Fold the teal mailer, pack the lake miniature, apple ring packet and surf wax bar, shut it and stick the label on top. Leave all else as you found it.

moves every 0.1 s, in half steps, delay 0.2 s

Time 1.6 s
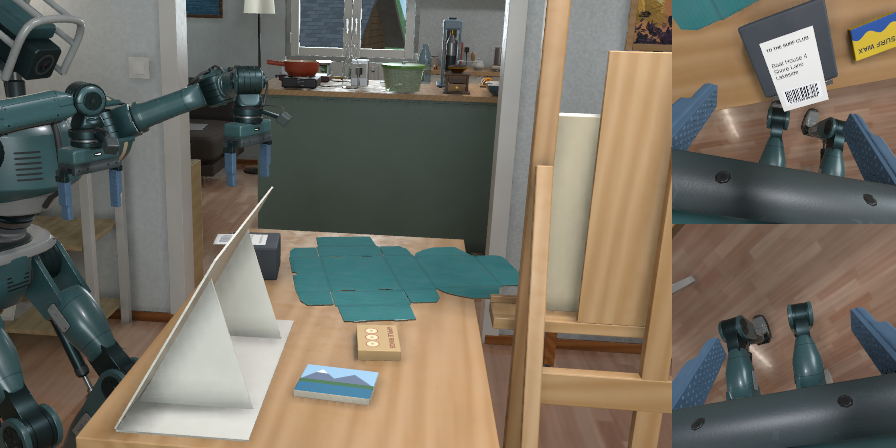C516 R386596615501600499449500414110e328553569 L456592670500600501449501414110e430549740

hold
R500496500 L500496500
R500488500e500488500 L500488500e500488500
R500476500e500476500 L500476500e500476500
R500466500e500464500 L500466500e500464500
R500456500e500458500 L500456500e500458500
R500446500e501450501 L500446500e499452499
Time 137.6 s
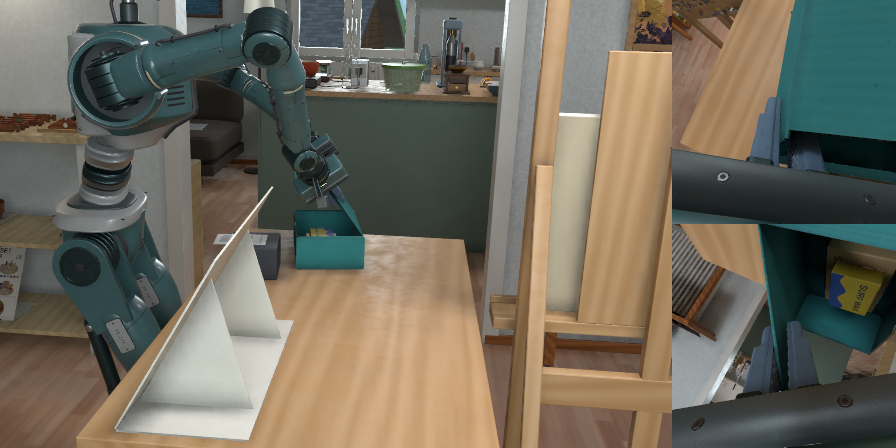C516 R506605683541561568421561493008e473512602 L502606721548557433421561494008e425544804

R487512499501500479500e505530494 L487514499501500479500e480520501
R490510499502500483507e504528493 L489512500501500482507
R494504500501500493500e501518490 L494506500498500493500e489514503
R500498500500500506516e497506486 L503498500499498504514e513486501
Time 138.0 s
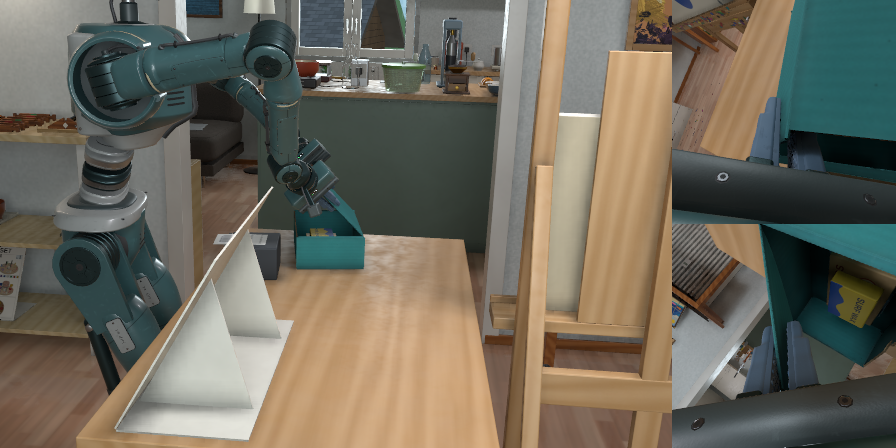C516 R504607683549554568430571494008e474517601 L499609720555550433429571495008e423545804

R506494500499500513500e495496485 L506494500500500511500e525468496
R507496498499500516500 L506494503500500514500
R507494498499500516500 L507494504499500516500e514482497
R507494498499500518512e494494483 L507494504498500517512
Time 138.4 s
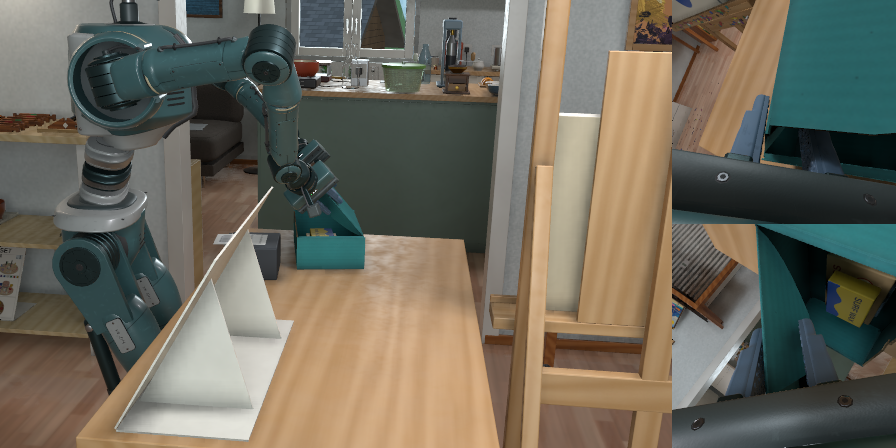C516 R504607683546557568426567494027e474518598 L500608721553553434426567494027e424543804

R510492495498500523500 L510490507496500524500
R514490491498500528514 L510488510497500530514
R514488480498500531500 L510488521497500530500
R512490467498500528504 L508490535498500528504
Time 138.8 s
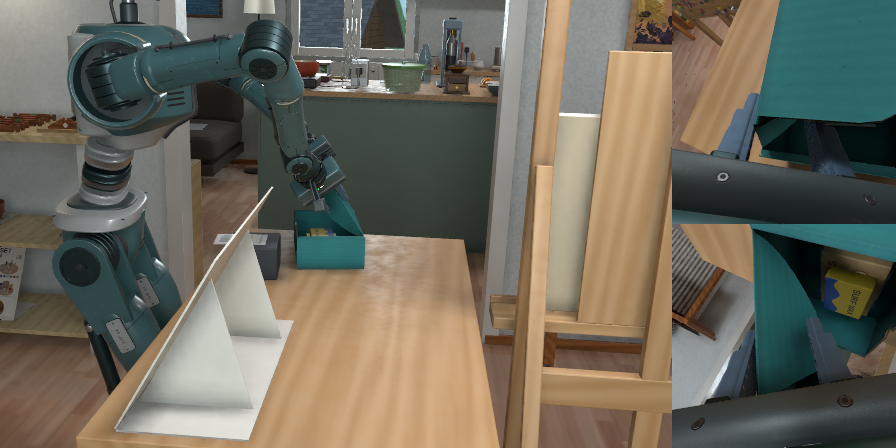C516 R506605682536565567416554492048e472515596 L502607722544560433416554493048e426542804

R513492446499500521500 L504492556498500523500
R512496435499500513500 L500494566498500514500
R509498453500500506500 L500498547
L500498517
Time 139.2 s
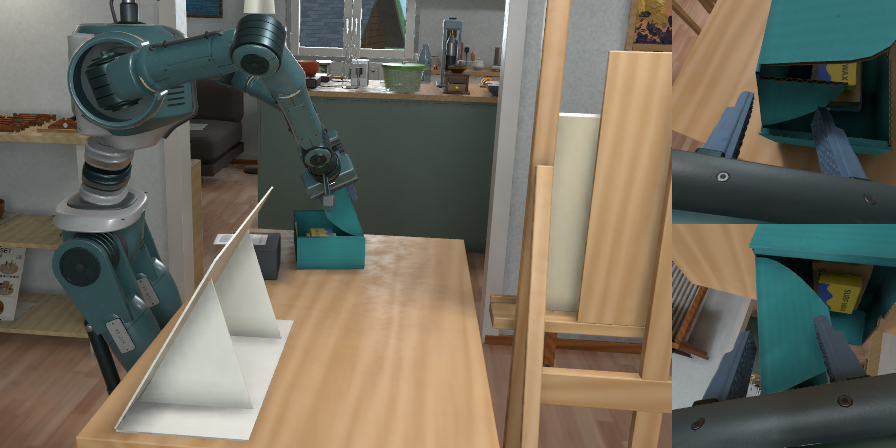C516 R509603672525570567409540492052e469514587 L502605733534565432408539492052e423542805

L500500503
R500500500
hold
R500494497500502500527 L502500504500500500460
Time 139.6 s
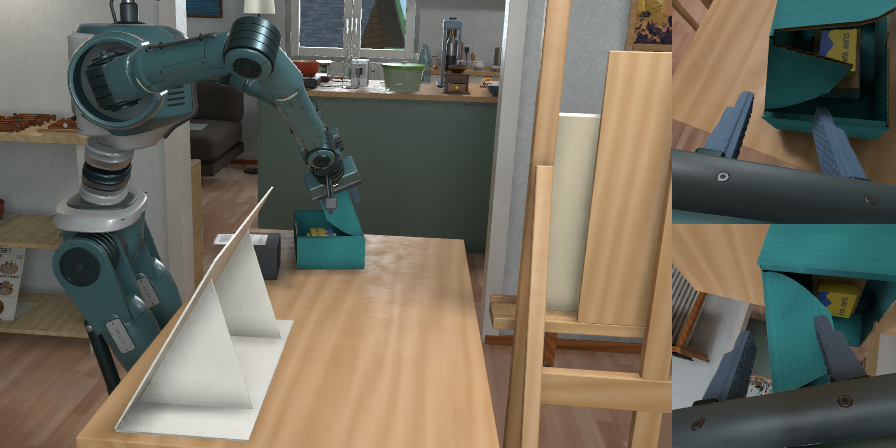C516 R509603670524570567408539492052e468515585 L503605735533565432408539492052e422542805

R505462489499502501500 L508504521499496507460
R511428483496500502500 L512508536498490514460
R517406494493500504500 L514512529495486523463
R519410512489500506500 L513516512491482530500
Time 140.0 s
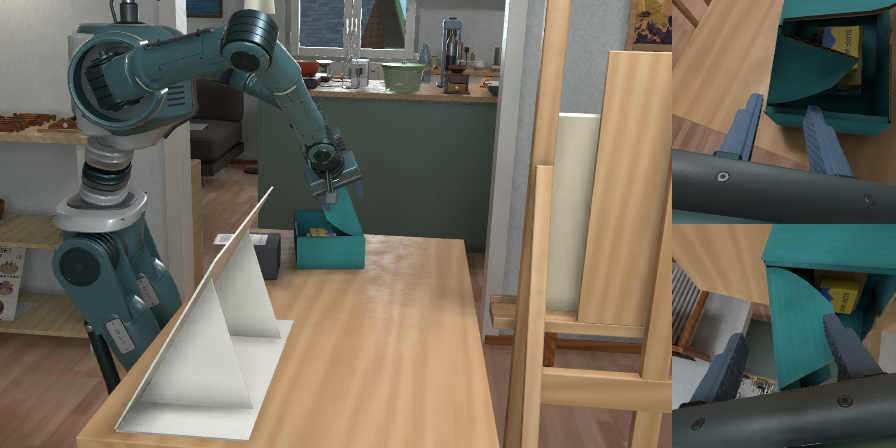C516 R510596668524571566408539492075e465508584 L504605739532566432407535489028e422542805

R518424528485502508500 L514518502491480533500e531500488
R510444537479504510500 L514518500491480533500e531494488
R497470544475504515500e493442601 L513516498491480533500e529500486
R489488550471504516500e496460606 L513516498491480533500e527506487
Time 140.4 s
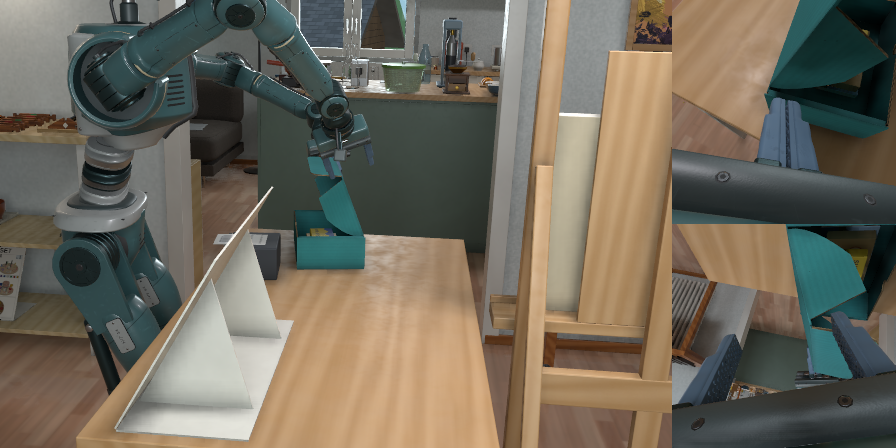C516 R513580672521579558406532490079e462491597 L507609740526568432404512475000e427542803

R485500554468504516500e497474610 L513518498491480533500e528506485
R485502557467504518500e497488610 L514518500491480533500
R482506557467504518500e503506599 L514516500491478533500
R483506556467504518500e507522586 L514516500491480533500
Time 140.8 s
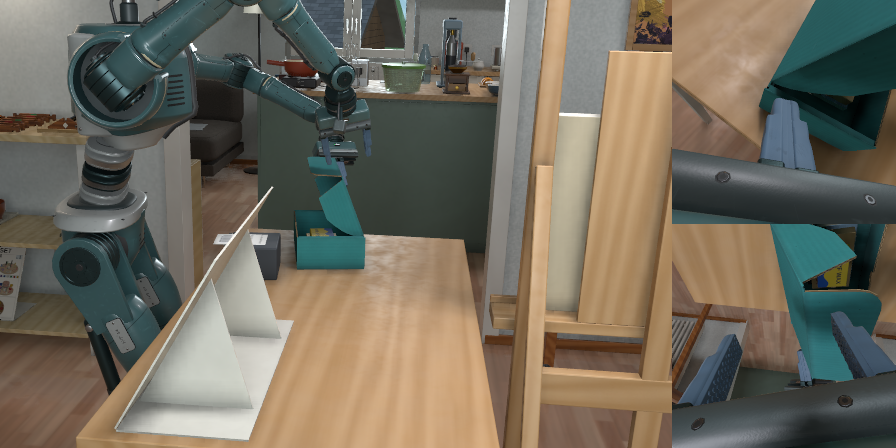C516 R510578683512592537402518487079e461485619 L509612740520569431409487461000e433544800

R483506556467504518500e511534579 L513516498491480533500
R483504556467504518500e515546577 L513518498491480533500
R480506556467504518500e515558577 L514518500491480533500
R483506553469504518500e512568575 L514518500491480533500e522522480
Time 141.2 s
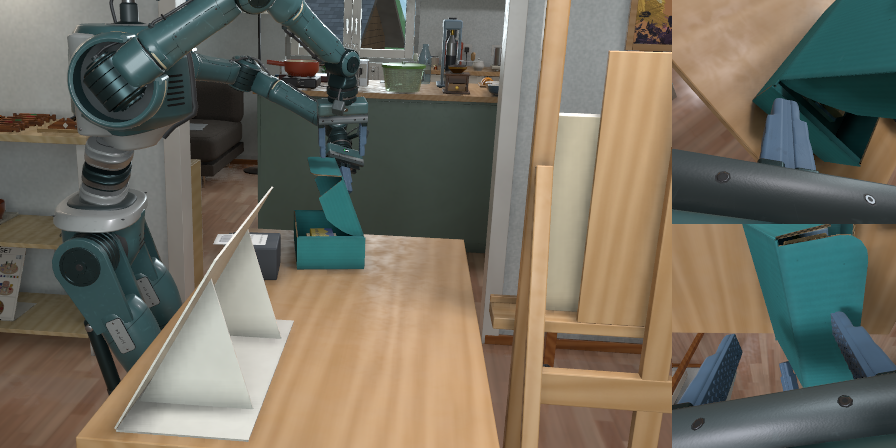C516 R507580695500599514401502488079e463491636 L512616740514569429421464450000e439545796

R488504533481504512500e507548548 L511518500491480533500e518528481
L511516500491480533500e516530480
L513516498492480534500e521530475
L513516498492480534500e519532474
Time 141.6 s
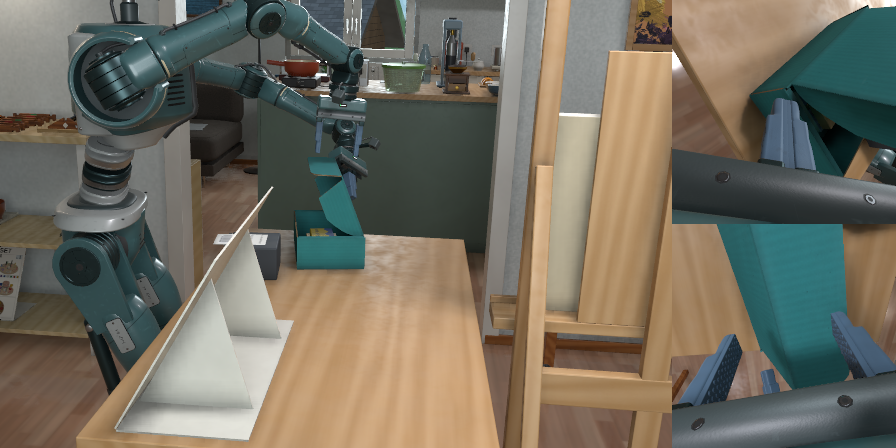C516 R504580702492600499401492491079e465501647 L514619740509567426438446443000e442549793

L514518500492480531500e518530473
L514518500491480533500e518530470
L513516498491480533500e519530468
L513516498491480533500e516532466
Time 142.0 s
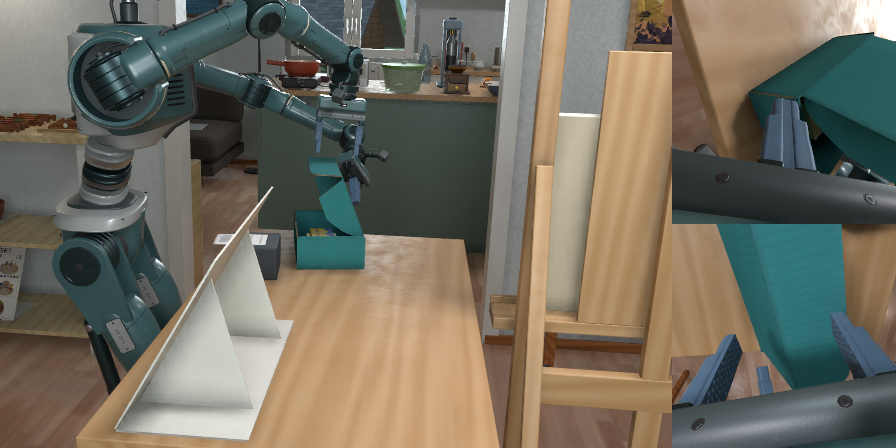C516 R504580702492600499401492491079e465501647 L518623740503564423465429439000e448557786

L513516498492480531500
L513520493491480530500
L512520470494484524500
L508520445496490516500
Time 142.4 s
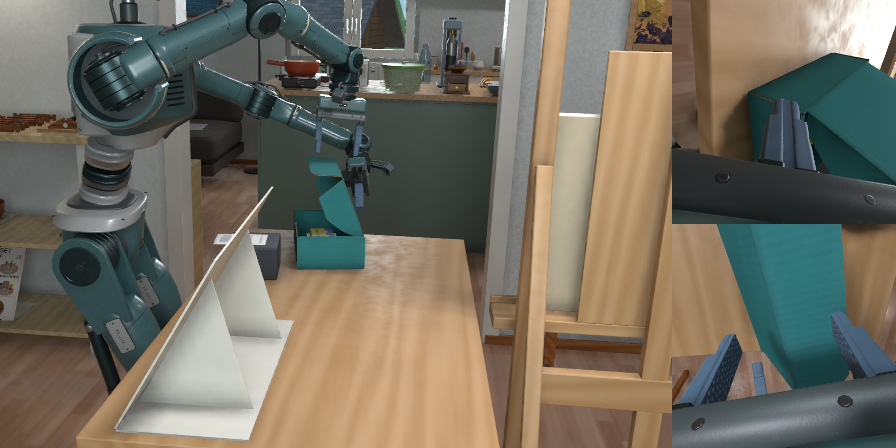C516 R504580702492600499401492491079e465501647 L520626739501559419491420441000e452562778

L508518419499496507500
L506518409
L504512435500500500500
hold
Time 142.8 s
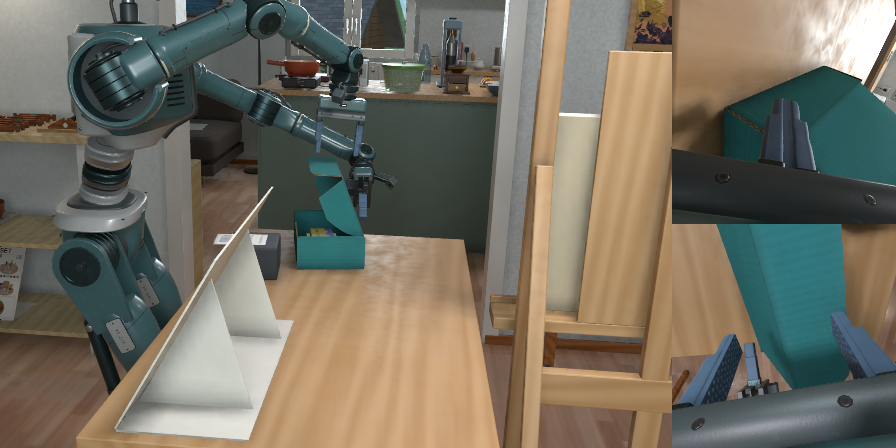C516 R504580702492600499401492491079e465501647 L522630725500558418500418442000e454566772

hold
hold
hold
hold
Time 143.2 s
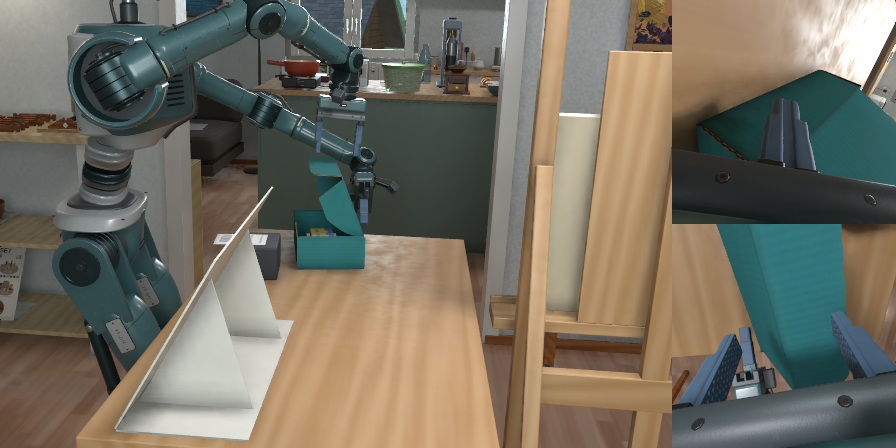C516 R504580702492600499401492491079e465501647 L522631721500558418500418442000e455566771

R493532499501502496497e508508491 L491502492504510498500
R482562496500502492491e516518483 L484504485508518500500
R469568495500502489500e518516475 L488504486507514501500
R465554497501500487496e511506480 L497502494503506500500
R463548498502500486500e507502487
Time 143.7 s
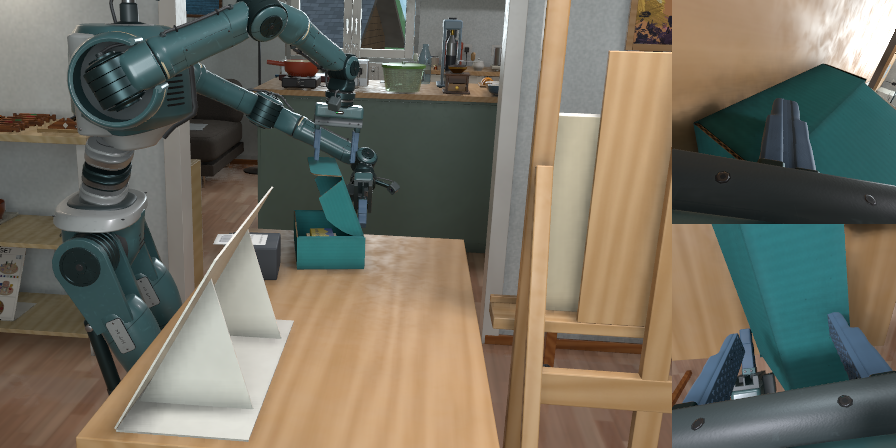C516 R502588701496600499400495492070e467503644 L520631719494561421495420440000e456566770

R469548498502500486496e504504493 L500500500
R477550498501500487500e506512500
R483552498501500487500e506516505
R489548500500500486500e506520508
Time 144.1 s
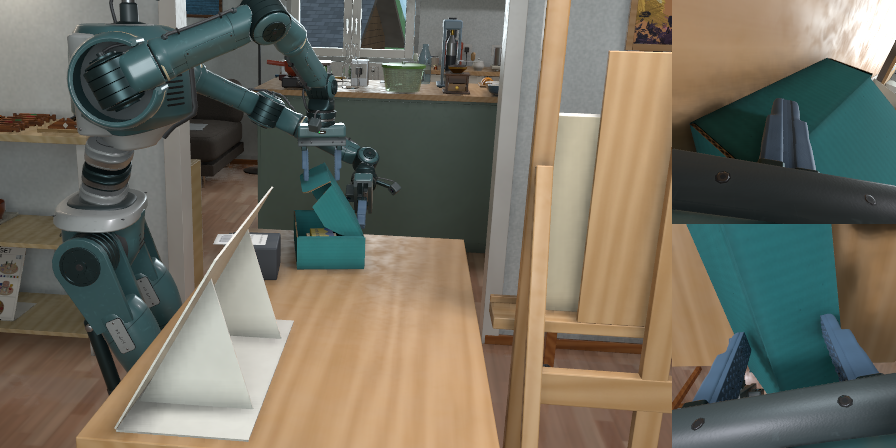C516 R495599701506600501400506492062e468504642 L520632719493561421494421439000e456566769

R494546500501500484500e506522508
R500546500501500484500e506526508
R504544498501500487500e507528507
R503534500e507526504
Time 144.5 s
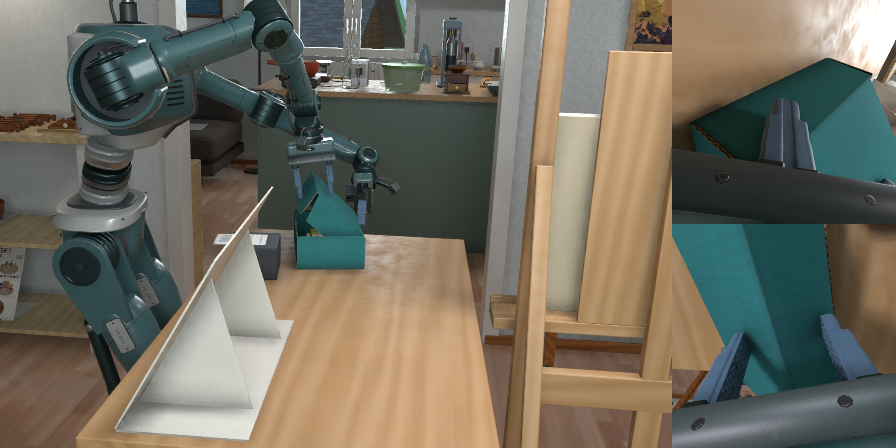C516 R493608701516599501402516492063e469508643 L520631719493561421494421439000e456566769

R500522500500500497500e507520498
R497518500e507518496
R496518499500500500503e507518496
R494518497e508522494
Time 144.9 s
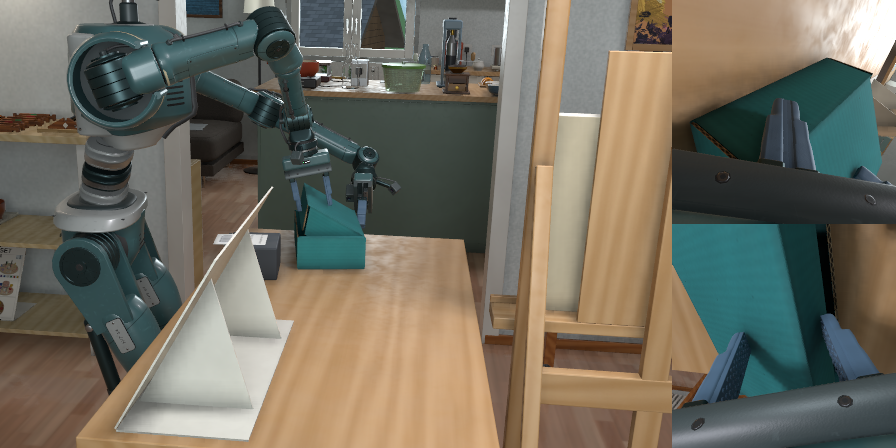C516 R493614701521598502403521492063e471513643 L520631719493561421494421439000e456566769

R493516499e507518493
Re505514494
hold
hold
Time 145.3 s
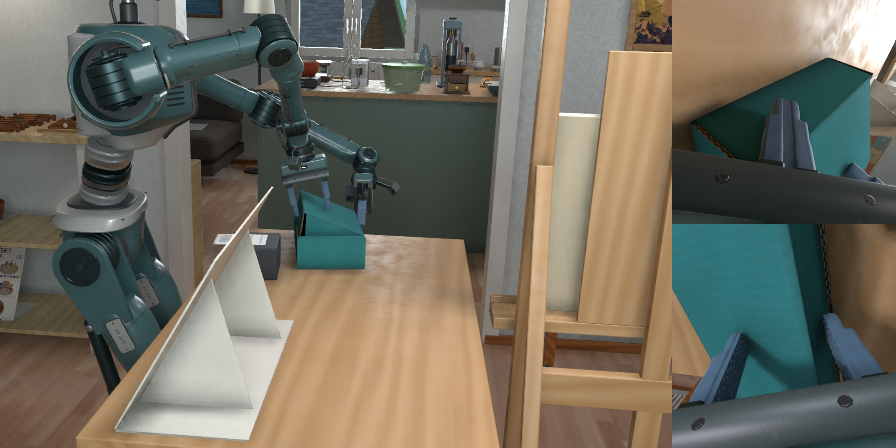C516 R491617701522598502403522492067e472516642 L520632719493561421494421439000e456566769

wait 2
R491508497499500501512
R484512496499500501524e504512496
R480516498e505516494
R483514498e507518493
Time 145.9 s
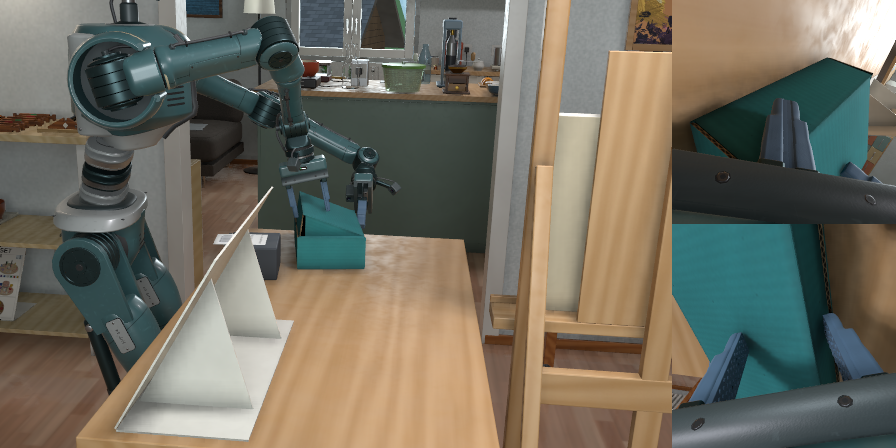C516 R490618700521598502403522492071e472516642 L520632719493561421494421439000e456566769

R487516499e505518494
R493520499e507526493
R494522500e507530493
R496520499e505524494
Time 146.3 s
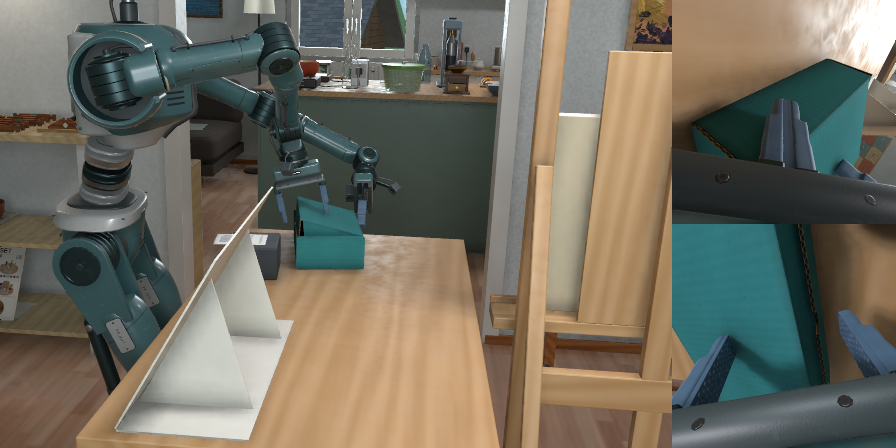C516 R487621700522598502403522492091e473520641 L520632719493561421494421439000e456566769

R497518500e505526494
R499516499e505524491
R500514500e505524489
R500514500e504524493
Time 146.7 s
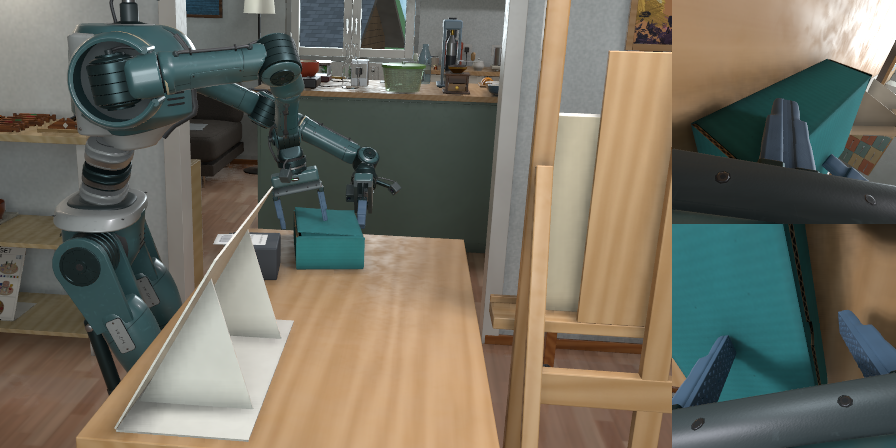C516 R487624700521598501403521492091e474524640 L520631719493561421494421439000e456566769

Re503516494
hold
hold
hold
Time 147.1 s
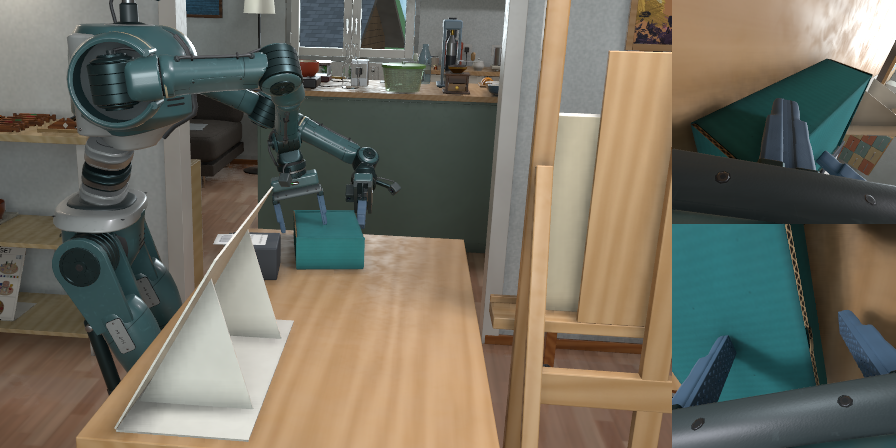C516 R487626700522598502403522492091e475528639 L520632719493561421494421439000e456566770

R498468496500498503460e506494473 L509462505508506491500
R500434492501494501460e507474460 L516426509518512481540
R514432480503482500460 L514416505523516475540
R522462468501470499460 L498442493523518475540
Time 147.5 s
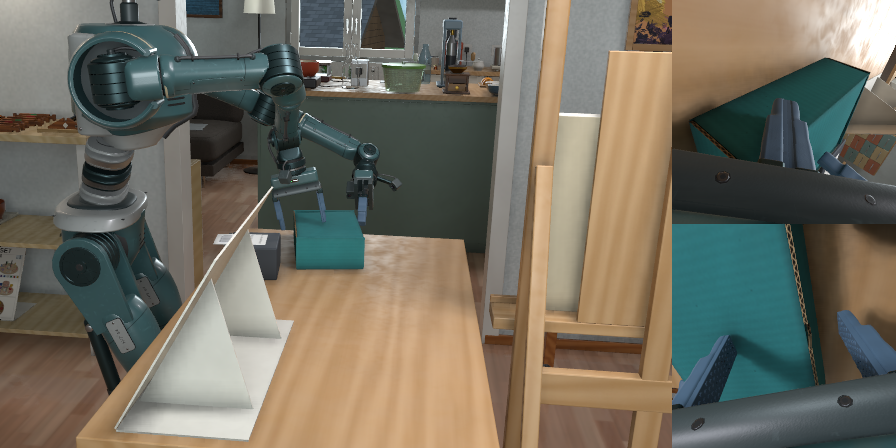C516 R486622700521598502403521491085e475528637 L521627720494564423489423437000e456564771

R531478461503464497460 L491458480525518474540
R533486459504462498460 L485470472523516475540
R536486459504462498460 L481476468523516475533
R536486459504462496460 L481478471523518475500
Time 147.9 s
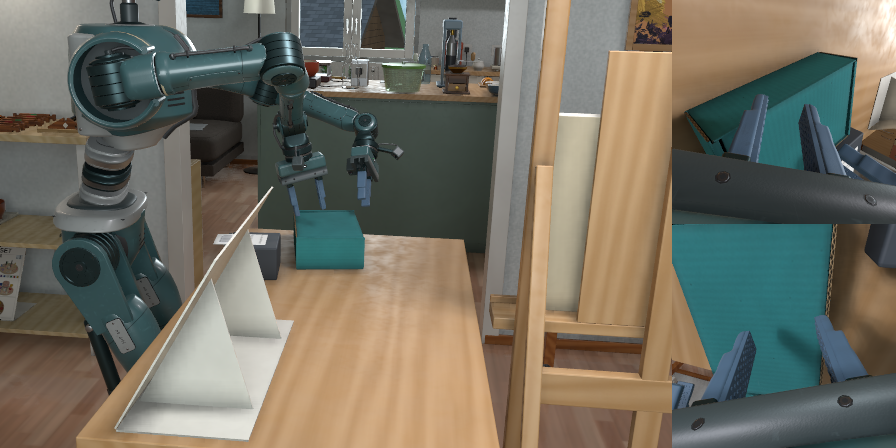C516 R492613692521597510408523468044e477522623 L520614717499579438466441426038e455551780

R534486458504460496465 L481478471523518475500
R533486459503460497500 L481478471523516475500
R536486459503460497500 L481480468523516475500
R536486459506462497500 L481482468523518475500
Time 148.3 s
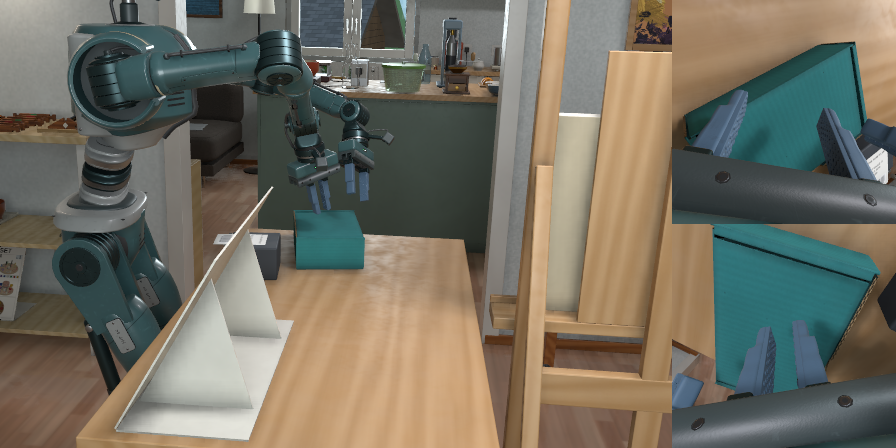C516 R498611685520596517419526447013e477521613 L517610711506587450450459424062e455545782

R534488458506462497500 L479486469523518475500
R534486458503460497500 L479488469525518474500
R533486459503460497500 L479490469525516474500
R536486459503460497500 L478492468523518475500
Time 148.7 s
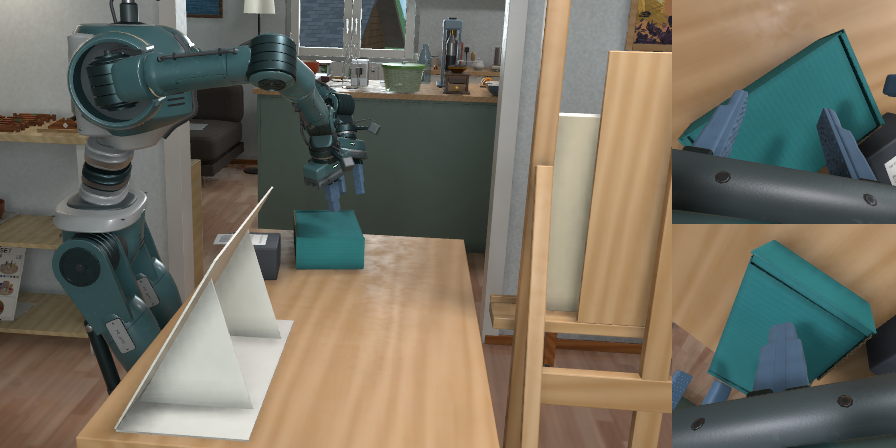C516 R506607675516595526440530426000e474522598 L512607704519592466433486427062e457537780

R534488458504460496500 L479496469523518475500
R534488461504460496500 L479498469523518475500
R533488459503460497500 L478500468523516475500
R536486459503460497500 L478502468523516475500
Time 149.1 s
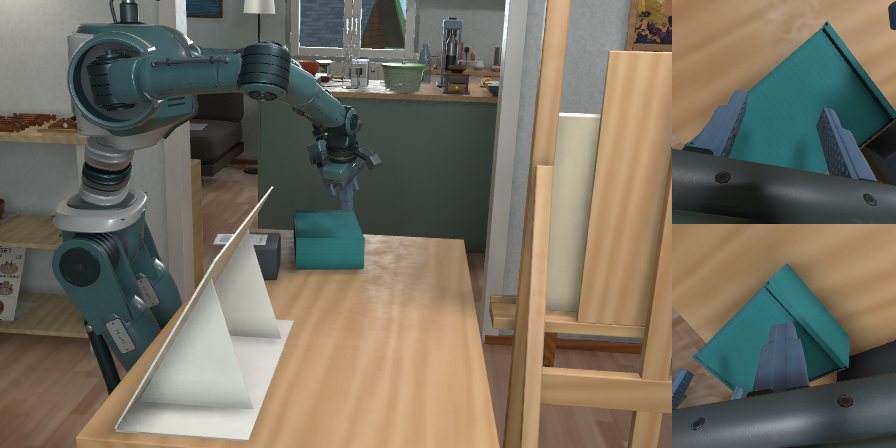C516 R514604666510594532464533413000e472526589 L508605698532592478424511436062e461534775

R534486458504460496500 L478504468523516472500
R534486458504460496500 L477506470523518472500e524494454
R534486458504460496500 L477506470523518475500e524494451
R533488462503462497500 L477506470523516475500e525498441
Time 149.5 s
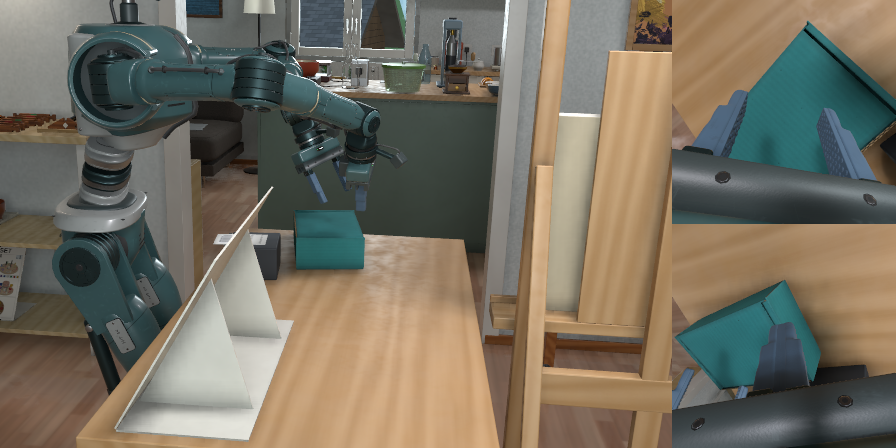C516 R521601658502593536490536407000e470530585 L503606691547587489422536449062e466532767

R519494477501476499500 L477508470523516475500
R507496493501490499500 L476506467523518475500
L477508470523516475500
L477506470525516474500
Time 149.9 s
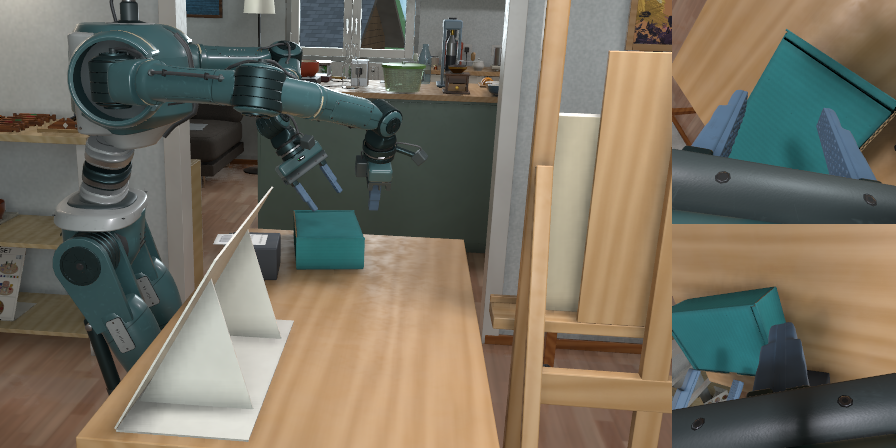C516 R525600653497593537507537408000e471532585 L499607685560580495424554464062e470532758

L477508470525516474500
L478506468523518475500
L477506470523518475500
L479506472522516477500
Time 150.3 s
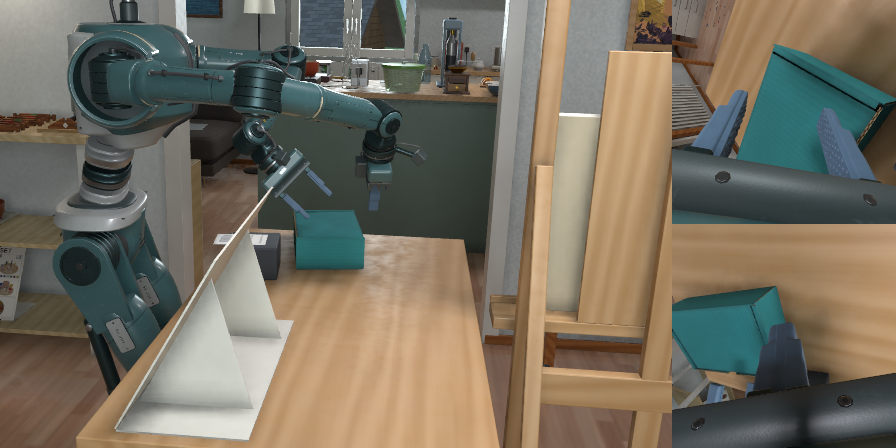C516 R525600653497593537507538408000e471532585 L494609678575566500434574487062e474535740

L485504481515510484500
hold
hold
hold
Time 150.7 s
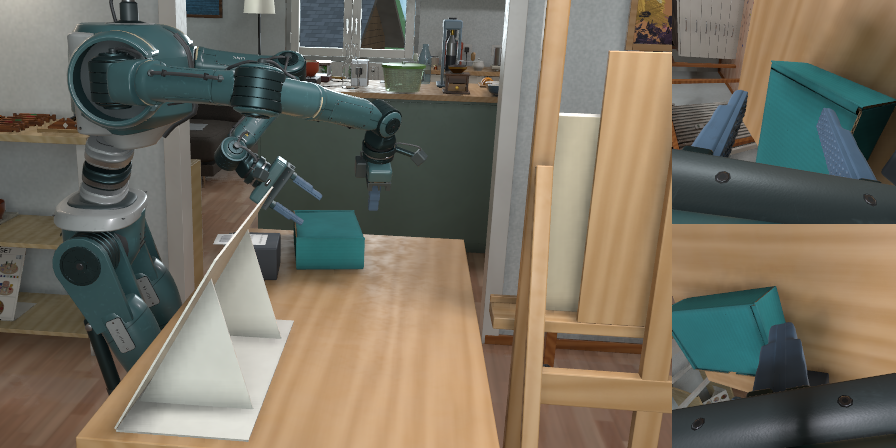C516 R525600653497593537507538408000e471532585 L491609674582557501443582500062e474537730

hold
B499500500
B493499500
B482498500
B468497500
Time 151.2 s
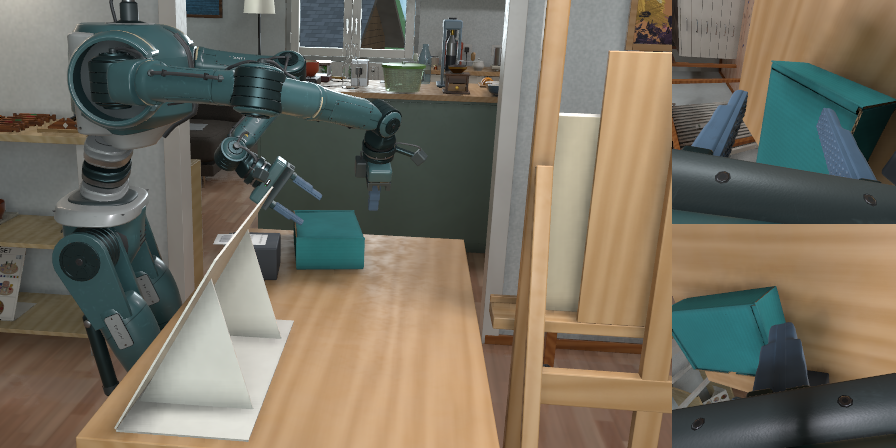C516 R525600653497593537507538408000e470532585 L491609674582557501443582500062e473537730

B455496500
B445495500
B438494500
B435493500
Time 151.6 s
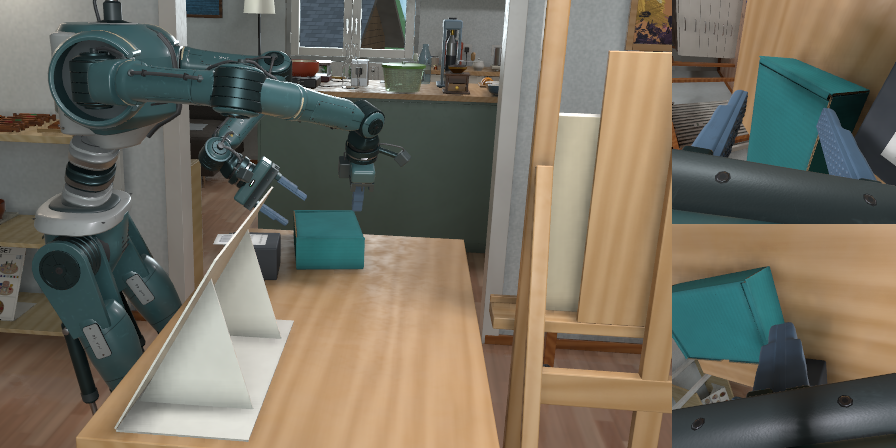C516 R511600651497593537507538408000e453532582 L476609672582557501443582500062e456537728

B435493500
B438494499
R503500500 B443495499
B453495500
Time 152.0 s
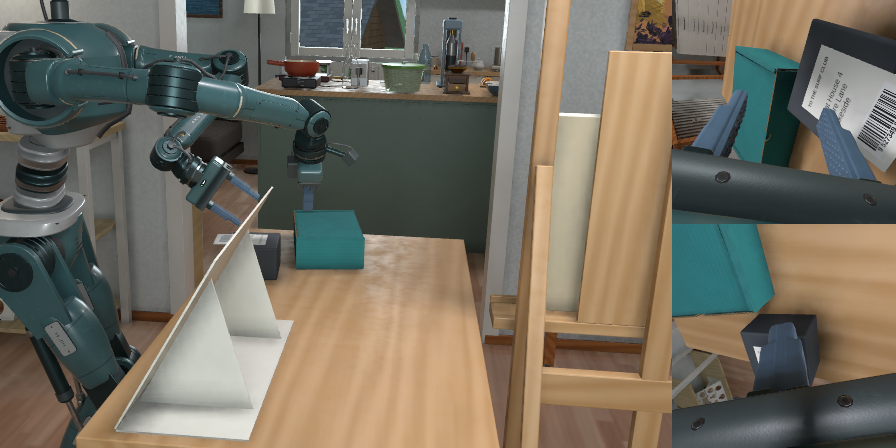C516 R484600647497593538507538408000e426532579 L449609669582557501443582500062e429537724

B463496500
B475498500
hold
hold
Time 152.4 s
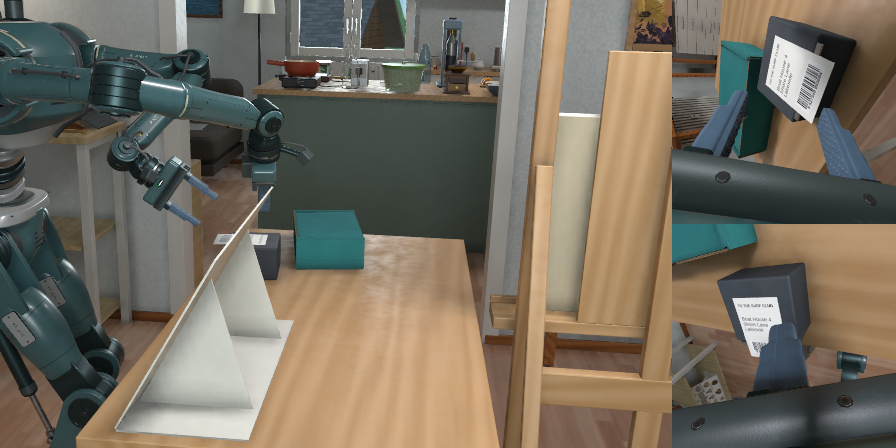C516 R465599644497593538507538408000e410532576 L430609666582557501443582500062e413537722

hold
hold
hold
hold
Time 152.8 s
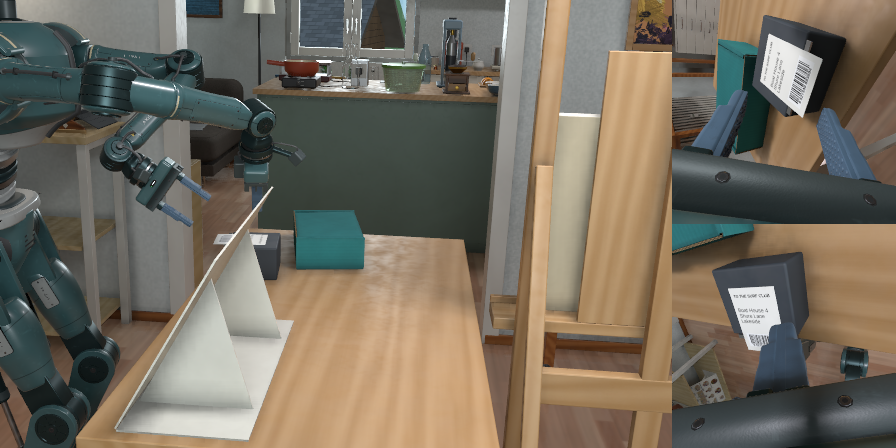C516 R464600644497593537507538408000e410532577 L430609666582557501443582500062e413537722

hold
L516522501
L530542503
L536546506
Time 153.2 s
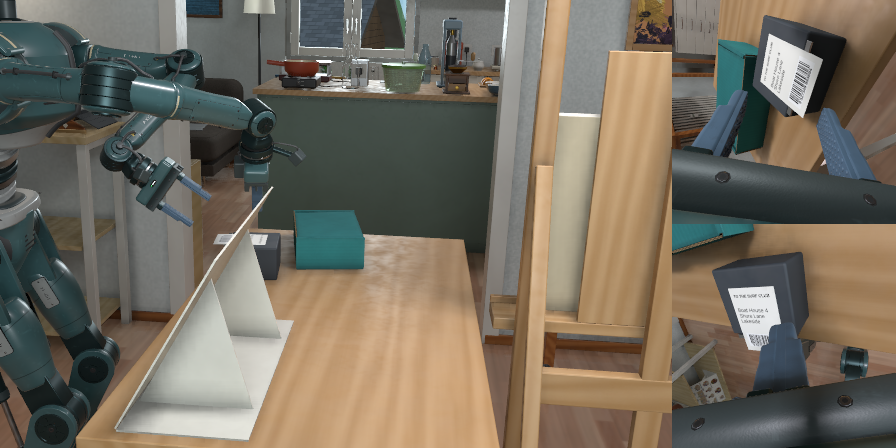C516 R464600644497593537507538408000e409532577 L430609666582557500443582500062e413538722

L533538503
L528530502
L525522499
L524518501
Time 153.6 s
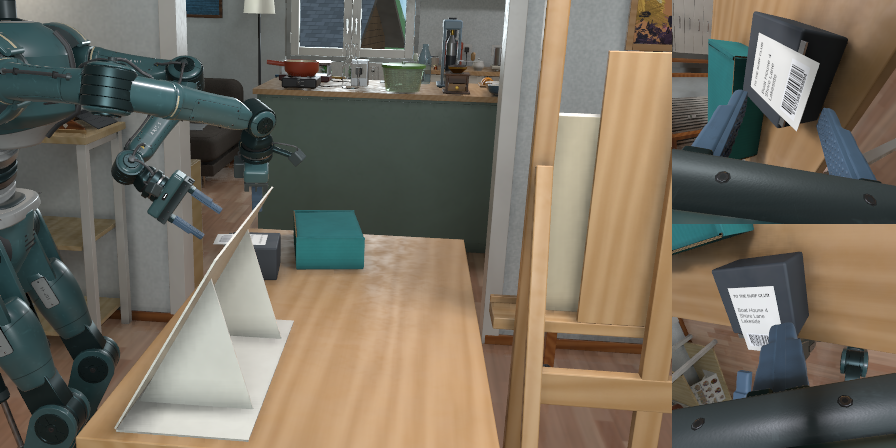C516 R464600644497593537507538408000e409532577 L436618667582557501443582500062e412542723

L521516501
L516510501
Le499508507
hold
